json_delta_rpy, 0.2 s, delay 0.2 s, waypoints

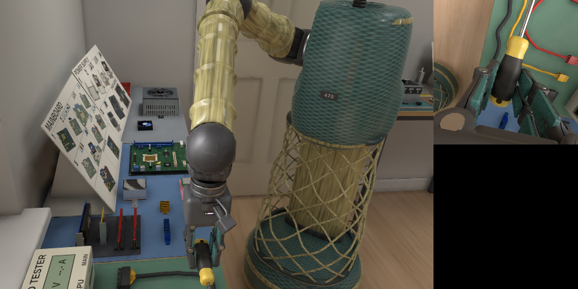R 954 -16 124, 0 -1 -100, 68 -74 0, 32. Base. Camera 1424 254 638, -78 -43 -45, -51 86 7

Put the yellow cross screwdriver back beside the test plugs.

{"arm": {"position": {"x": 0.0, "y": 0.0, "z": -60.0}, "rotation": {"roll": 0.3, "pitch": -0.1, "yaw": 0.0}, "grip": 0.00}, "base": {"forward": 0.1, "left": 0.0, "turn_left": 0.0}}
